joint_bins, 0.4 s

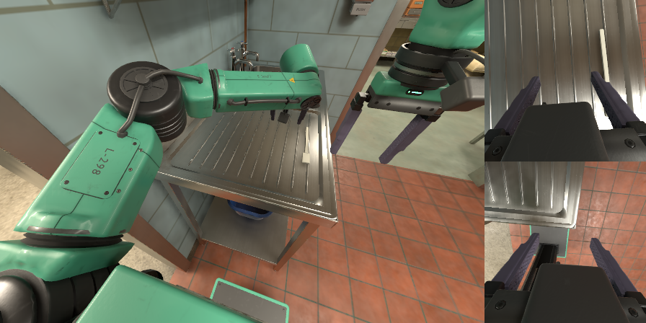R joints 141 37 -122 83 -52 98 -143, 419 -130 1102, 0 0 -100, 0 -100 0, 80. L joints 113 11 -110 72 89 -67 64, 648 24 1009, 51 0 -86, 1 -100 1, 80. Torso joints 693. Camera 130 24 1324, 65 20 -74, 30 -95 0

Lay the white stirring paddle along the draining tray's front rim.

128 128 128 128 128 128 128 255 128 128 128 129 128 127 128 255 128
